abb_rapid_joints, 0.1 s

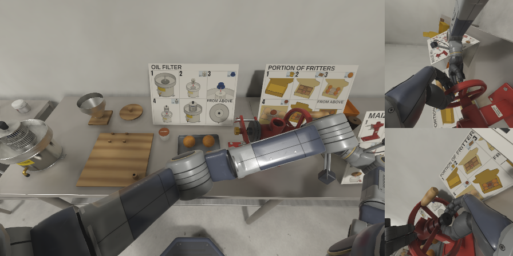R joints 70 47 -41 38 118 -89 -10, 502 -431 987, 15 99 0, 99 -15 -3, 26, tips 16 25 124, 24 67 125, 6 65 124, -10 40 61, -21 40 55. L joints -50 70 -41 46 11 -59 -22, 442 -393 1055, 68 -1 -74, 1 100 0, 12, tips 14 -34 123, 23 -60 125, 7 -61 125, -10 -43 56, -22 -42 51. Torso joints 620. Base. Head 0 50. Camera 111 -4 1477, 64 0 -77, 0 -100 0
T_ROB_R: MoveAbsJ [69.9,46.7,-41.2,37.8,118.3,-89.5,-10.5], vmax, fine, tool0;
T_ROB_R: g_MoveTo 26.2;
T_ROB_R: Set_thumb [15.8,24.9,124.0];
T_ROB_R: Set_index [24.2,67.0,125.0];
T_ROB_R: Set_middle [5.6,65.1,124.5];
T_ROB_R: Set_ring [-9.8,40.3,60.7];
T_ROB_R: Set_little [-20.7,39.8,55.4];
T_ROB_L: MoveAbsJ [-49.7,70.1,-41.2,45.7,11.2,-58.7,-22.0], vmax, fine, tool0;
T_ROB_L: g_MoveTo 12.0;
T_ROB_L: Set_thumb [14.5,-33.7,123.5];
T_ROB_L: Set_index [23.0,-60.4,125.2];
T_ROB_L: Set_middle [6.8,-60.9,124.7];
T_ROB_L: Set_ring [-9.8,-42.9,56.0];
T_ROB_L: Set_little [-21.8,-41.6,50.9];
Set_torso [619.9];
Set_base [0.0,0.0,0.0];
Set_head [0.1,49.9];

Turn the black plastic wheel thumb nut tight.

T_ROB_R: MoveAbsJ [74.8,51.2,-50.8,47.9,108.5,-86.1,17.5], vmax, fine, tool0;
T_ROB_R: g_MoveTo 11.1;
T_ROB_R: Set_thumb [17.8,53.4,114.0];
T_ROB_R: Set_index [21.7,53.5,121.0];
T_ROB_R: Set_middle [5.6,52.7,119.5];
T_ROB_R: Set_ring [-9.8,40.2,58.6];
T_ROB_R: Set_little [-20.8,39.7,53.4];
T_ROB_L: MoveAbsJ [-49.7,69.9,-41.2,46.0,11.1,-58.8,-21.9], vmax, fine, tool0;
T_ROB_L: g_MoveTo 0.0;
T_ROB_L: Set_thumb [18.0,-63.6,110.4];
T_ROB_L: Set_index [20.6,-43.7,118.3];
T_ROB_L: Set_middle [5.5,-46.0,116.9];
T_ROB_L: Set_ring [-10.0,-42.7,55.9];
T_ROB_L: Set_little [-21.1,-40.8,51.6];
Set_torso [620.9];
